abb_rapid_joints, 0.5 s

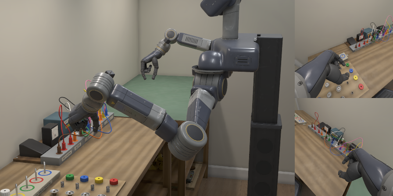R joints 90 96 -76 89 119 -71 -12, 445 -391 257, -6 26 -96, 96 27 1, 14, tips 15 26 124, 15 67 126, 6 44 74, -10 40 66, -22 39 60. L joints 80 70 -53 80 98 -91 -3, 458 400 233, -9 -49 -87, -99 17 0, 14, tips 14 -26 124, 15 -67 125, 7 -43 74, -10 -40 66, -21 -39 60. Torso joints 586. Base. Camera -70 1728 681, 23 -94 -24, -97 -24 0
T_ROB_R: MoveAbsJ [90.3,96.1,-76.3,89.0,118.8,-70.5,-11.6], vmax, fine, tool0;
T_ROB_R: g_MoveTo 14.0;
T_ROB_R: Set_thumb [15.2,26.4,124.4];
T_ROB_R: Set_index [15.1,67.3,126.0];
T_ROB_R: Set_middle [5.9,43.6,73.8];
T_ROB_R: Set_ring [-10.0,40.4,66.3];
T_ROB_R: Set_little [-21.8,38.6,59.6];
T_ROB_L: MoveAbsJ [79.7,70.5,-52.6,80.2,98.0,-91.0,-3.2], vmax, fine, tool0;
T_ROB_L: g_MoveTo 13.7;
T_ROB_L: Set_thumb [14.5,-26.5,123.8];
T_ROB_L: Set_index [14.7,-67.2,125.0];
T_ROB_L: Set_middle [6.7,-43.1,74.2];
T_ROB_L: Set_ring [-10.0,-40.3,66.0];
T_ROB_L: Set_little [-21.1,-38.8,59.8];
Set_torso [586.3];
Set_base [0.0,0.0,0.0];

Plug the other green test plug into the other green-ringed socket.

T_ROB_R: MoveAbsJ [99.0,91.7,-77.7,90.9,118.6,-67.4,-2.1], vmax, fine, tool0;
T_ROB_R: g_MoveTo 13.8;
T_ROB_R: Set_thumb [15.4,26.5,124.4];
T_ROB_R: Set_index [15.0,66.7,125.1];
T_ROB_R: Set_middle [5.7,43.6,73.9];
T_ROB_R: Set_ring [-10.1,40.5,65.8];
T_ROB_R: Set_little [-21.6,38.6,59.6];
T_ROB_L: MoveAbsJ [79.6,70.5,-52.7,80.1,97.9,-91.0,-3.2], vmax, fine, tool0;
T_ROB_L: g_MoveTo 13.5;
T_ROB_L: Set_thumb [14.6,-26.4,123.8];
T_ROB_L: Set_index [14.5,-67.2,125.1];
T_ROB_L: Set_middle [6.6,-43.2,74.4];
T_ROB_L: Set_ring [-10.0,-40.6,65.9];
T_ROB_L: Set_little [-20.8,-38.8,59.9];
Set_base [-0.1,-0.2,0.0];
